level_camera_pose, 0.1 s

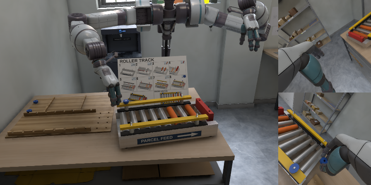R -145 489 986, 2 100 1, 43 0 -90, 21, tips 21 37 153, 33 79 154, 8 78 155. L 601 331 1312, 0 100 0, -4 0 100, 119, tips 21 14 152, 30 -130 154, 6 -130 154. Base. Camera 1512, -2 42 91, 100 5 0
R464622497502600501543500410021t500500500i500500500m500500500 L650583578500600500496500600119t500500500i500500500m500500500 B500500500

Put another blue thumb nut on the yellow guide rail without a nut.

R472622485502600501553500415007t501510498i499496499m500494498
